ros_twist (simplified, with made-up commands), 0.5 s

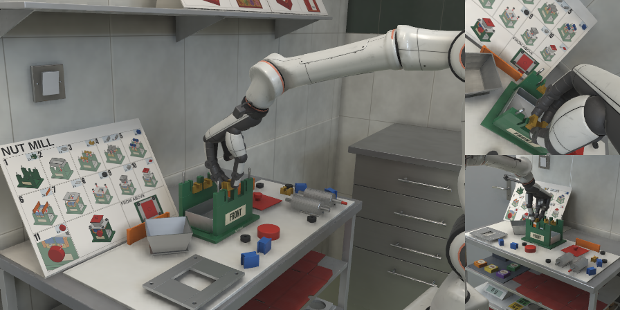R 619 135 151, -5 -10 -99, 98 16 -7, 14, tips 22 49 176, 34 84 179, 9 85 177, -15 61 80, -31 59 72. Base. Camera -190 907 530, 69 -67 -27, -69 -72 2

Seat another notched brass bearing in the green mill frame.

twist: {linear: {x: 0.000, y: 0.001, z: -0.042}, angular: {x: 0.03, y: -0.14, z: 0.00}}
gripper: {position: 0.001}
thumb: {thumb_x: 0.000, thumb_y: 0.000, thumb_z: 0.000}
index: {index_x: 0.000, index_y: 0.000, index_z: 0.000}
middle: {middle_x: 0.000, middle_y: 0.000, middle_z: 0.000}
ring: {ring_x: 0.000, ring_y: 0.000, ring_z: 0.000}
little: {little_x: 0.000, little_y: 0.000, little_z: 0.000}
cmd_vel: {linear: {x: 0.000, y: 0.000}, angular: {z: 0.000}}
